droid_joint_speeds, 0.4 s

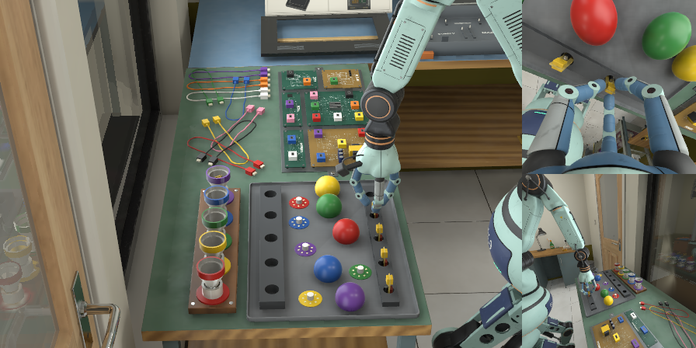R joints 15 17 137 7 17 70, 295 -85 53, 1 -1 -100, 0 -100 1, 18, tips 0 -14 147, 16 9 147, -16 9 146. Torso joints 256. Base. Camera 504 1289 1061, 2 -83 -56, -100 0 -3

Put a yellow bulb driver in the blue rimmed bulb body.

[0.00, 0.00, 0.00, 0.00, 0.00, 0.00, 1.00, 0.000, 0.019, 0.000, -0.016, -0.010, 0.000, 0.011, -0.005, 0.000, 0.000, 0.000, 0.000, 0.000]
